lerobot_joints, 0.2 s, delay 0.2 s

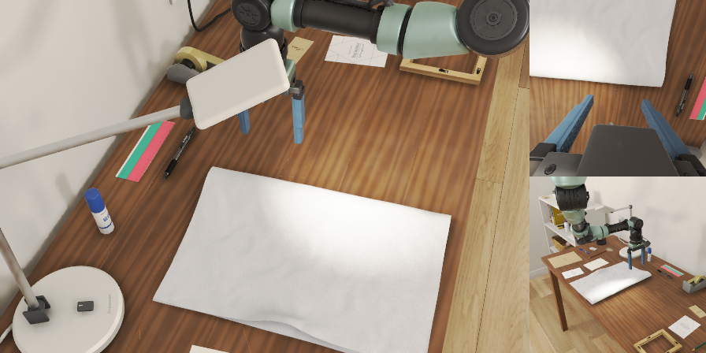R joints -23 42 77 79 -41 -90 -96, 469 -165 858, 0 0 -100, 72 -69 0, 80. Torso joints 720. Camera 738 526 1593, -22 -62 -75, -90 42 -8
{"j1.pos": -23.0, "j2.pos": 42.2, "j3.pos": 77.4, "j4.pos": 79.0, "j5.pos": -40.8, "j6.pos": -90.0, "j7.pos": -96.4, "grip.pos": 100, "t1.pos": 720.2}

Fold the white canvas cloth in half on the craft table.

{"done": true}
